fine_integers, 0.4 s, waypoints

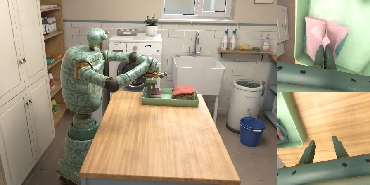R 544 -249 154, 0 14 -99, 0 -99 -14, 44. L 573 21 77, 0 24 -97, -1 -97 -24, 5. Base. Camera 584 -1883 778, -6 93 -36, 100 7 1
54373,-24866,15399,-29967,-37,-39,4410,57268,2124,7658,-28980,70,51,467,0,0,0

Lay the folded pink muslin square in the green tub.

54363,-24865,15402,-29959,-36,-39,4410,57196,305,6206,-28098,133,17,292,2,10,-1
